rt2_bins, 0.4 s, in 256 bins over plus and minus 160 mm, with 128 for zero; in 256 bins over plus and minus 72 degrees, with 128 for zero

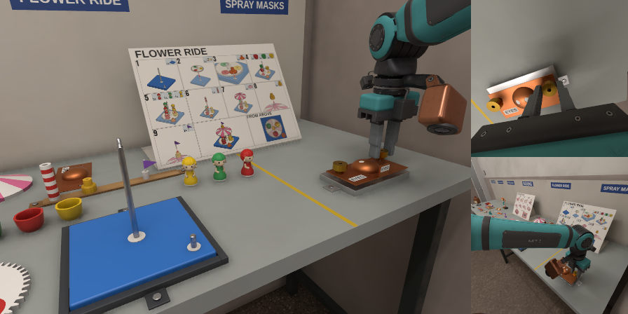R 741 -240 45, 0 0 -100, -6 -100 0, 29. Camera 347 283 263, 85 -39 -36, -43 -90 -3

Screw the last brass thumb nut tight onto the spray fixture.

0 128 128 128 128 128 132 160
